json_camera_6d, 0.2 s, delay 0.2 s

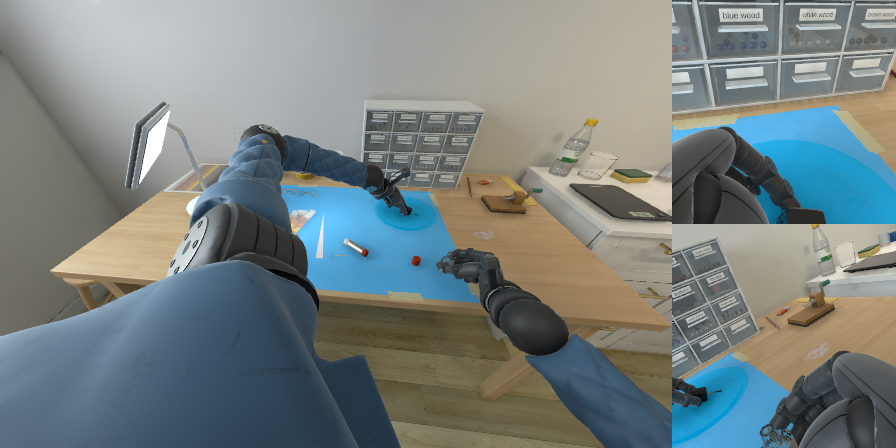R 266 88 524, -45 -1 89, 84 -34 42, 26, tips 18 25 124, 25 68 125, 6 67 125, -13 42 60. L 234 -52 786, 59 72 38, -8 52 -85, 7, tips 17 -29 124, 25 -61 125, 6 -44 68, -13 -41 60. Camera 471, 0 -78 -62
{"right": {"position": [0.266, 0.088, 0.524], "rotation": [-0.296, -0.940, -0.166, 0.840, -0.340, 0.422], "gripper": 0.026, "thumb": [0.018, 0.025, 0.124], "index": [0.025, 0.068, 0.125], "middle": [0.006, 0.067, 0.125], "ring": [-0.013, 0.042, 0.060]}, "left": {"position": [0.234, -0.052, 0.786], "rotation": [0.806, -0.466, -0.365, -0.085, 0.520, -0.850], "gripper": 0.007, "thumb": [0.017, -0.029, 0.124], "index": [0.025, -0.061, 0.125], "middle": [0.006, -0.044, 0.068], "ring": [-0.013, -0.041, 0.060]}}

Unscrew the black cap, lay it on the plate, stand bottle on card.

{"right": {"position": [0.266, 0.088, 0.524], "rotation": [-0.296, -0.941, -0.166, 0.840, -0.339, 0.423], "gripper": 0.011, "thumb": [0.019, 0.031, 0.123], "index": [0.025, 0.064, 0.124], "middle": [0.006, 0.065, 0.124], "ring": [-0.013, 0.042, 0.060]}, "left": {"position": [0.234, -0.052, 0.786], "rotation": [0.807, -0.465, -0.364, -0.084, 0.520, -0.850], "gripper": 0.004, "thumb": [0.017, -0.030, 0.124], "index": [0.025, -0.060, 0.125], "middle": [0.006, -0.044, 0.068], "ring": [-0.013, -0.041, 0.061]}}
